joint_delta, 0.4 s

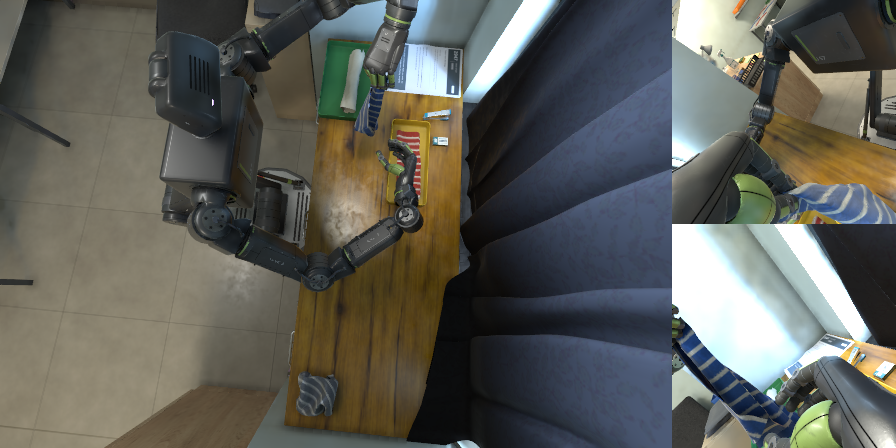R joints 59 19 -46 74 -59 68 -163, 479 53 1014, -70 67 -23, 69 72 0, 31, tips 15 24 124, 21 70 125, 4 70 125, -13 70 122, -27 72 109. L joints 101 38 -57 79 127 -109 -60, 429 163 1171, 13 -7 -99, 49 87 1, 0, tips 15 -39 125, 20 -50 125, 4 -48 126, -12 -47 122, -28 -49 109. Torso joints 355. Base. Camera 367 -360 1922, -2 20 -98, 100 8 0

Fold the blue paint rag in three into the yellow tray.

R522495480552474483543498t500500500i500500500m500499500r500500500l500500500 Lt503475490i499514494m501506497r500500500l500500500 B500500500
